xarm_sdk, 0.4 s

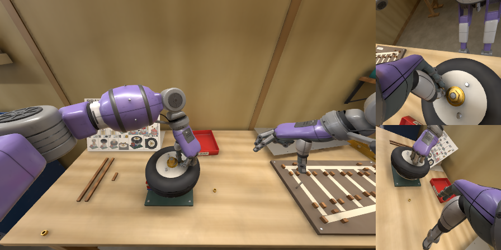R 416 -266 1070, 0 0 -100, 70 71 0, 96, tips 15 -12 123, 23 106 124, 6 106 125, -10 40 66. L 466 21 995, 17 19 -97, 64 72 26, 4, tips 17 -37 124, 24 -55 125, 6 -57 125, -10 -41 59. Base. Head 0 34. Camera 164 0 1358, 83 0 -56, 0 -100 0
right.set_servo_cartesian([415.7, -265.7, 1070.0, 179.9, 0.2, 135.2])
right.set_gripper_position(850)
right.move_thumb(15.3, -12.2, 122.9)
right.move_index(23.5, 106.0, 124.1)
right.move_middle(6.2, 106.4, 125.5)
right.move_ring(-9.7, 40.5, 66.0)
left.set_servo_cartesian([465.6, 21.0, 995.5, 164.9, 0.0, 138.2])
left.set_gripper_position(33)
left.move_thumb(17.2, -37.5, 124.1)
left.move_index(24.0, -55.5, 125.0)
left.move_middle(6.0, -56.9, 124.7)
left.move_ring(-10.1, -41.5, 58.9)
base.move(0.0, 0.0, 0.0)
head.move(0.1, 34.4)

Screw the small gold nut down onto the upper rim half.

right.set_servo_cartesian([416.1, -265.6, 1069.7, 179.9, 0.2, 135.2])
right.move_thumb(15.0, -12.0, 122.8)
right.move_index(23.4, 106.3, 124.5)
right.move_middle(6.7, 106.8, 125.3)
right.move_ring(-9.7, 40.5, 65.9)
left.set_servo_cartesian([466.7, 20.1, 993.4, 165.1, 0.3, 136.7])
left.set_gripper_position(67)
left.move_thumb(16.8, -35.4, 124.7)
left.move_index(24.2, -57.6, 125.3)
left.move_middle(6.1, -59.4, 125.1)
left.move_ring(-10.2, -41.5, 58.7)
base.move(-0.2, -0.2, 0.0)
